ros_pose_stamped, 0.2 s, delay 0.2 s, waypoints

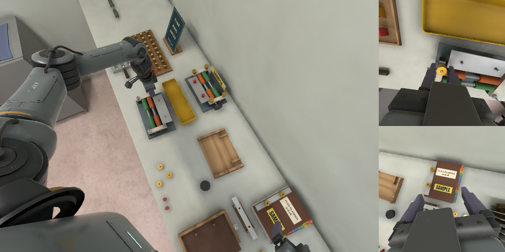R 330 -300 201, 57 0 -82, 0 -100 0, 94. L 454 529 79, 0 0 -100, -42 -91 0, 31. Base. Head 42 69. Camera 202 37 902, 27 24 -93, 66 -75 0
right_pose: {position: {x: 0.3302, y: -0.3000, z: 0.2015}, orientation: {x: 0.954, y: 0.000, z: 0.300, w: 0.001}}
right_gripper: {position: 0.0940}
left_pose: {position: {x: 0.4541, y: 0.5285, z: 0.0789}, orientation: {x: -0.977, y: 0.215, z: 0.000, w: 0.002}}
left_gripper: {position: 0.0314}
base: {forward: 0.0000, left: 0.0000, turn_left: 0.000}
head: {pan: 0.725, tilt: 1.200}

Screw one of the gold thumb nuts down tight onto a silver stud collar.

right_pose: {position: {x: 0.3303, y: -0.3001, z: 0.2009}, orientation: {x: 0.954, y: 0.000, z: 0.300, w: 0.001}}
left_pose: {position: {x: 0.4543, y: 0.5282, z: 0.0783}, orientation: {x: -0.992, y: -0.128, z: -0.003, w: -0.001}}
base: {forward: -0.0001, left: 0.0000, turn_left: -0.001}
